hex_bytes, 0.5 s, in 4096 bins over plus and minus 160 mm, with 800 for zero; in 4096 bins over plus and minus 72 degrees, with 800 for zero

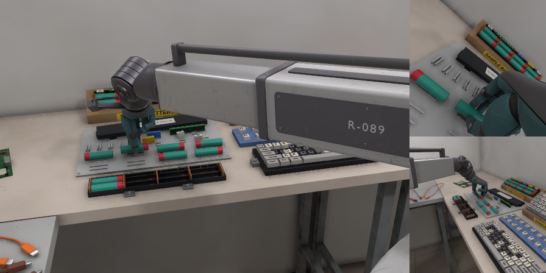R -183 476 922, 0 100 0, -18 0 98, 13, tips 15 34 121, 24 62 123, 6 62 122, -8 30 73, -16 31 64. Base. Camera 494, -2 44 90, 100 4 0

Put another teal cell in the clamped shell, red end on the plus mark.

7DE576724800800800FFF8008008008008008008008008008047EC7BD7F77FB7CB800800800
